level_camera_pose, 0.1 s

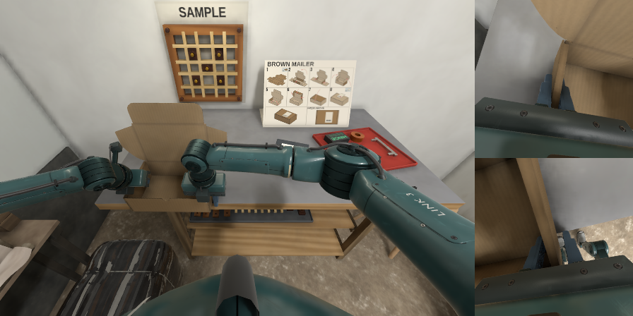R -87 483 332, 1 100 10, 100 -1 -3, 32. L -314 472 408, 0 80 60, 100 0 -1, 9. Base. Head 0 42. Camera 1350, 0 67 74, 100 0 0
R478621333501600510600499497032 L422618352500580560600500499009 B500500500 E500500

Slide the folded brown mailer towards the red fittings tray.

R478621333501599511600500497032 L421618352500580560600501499000
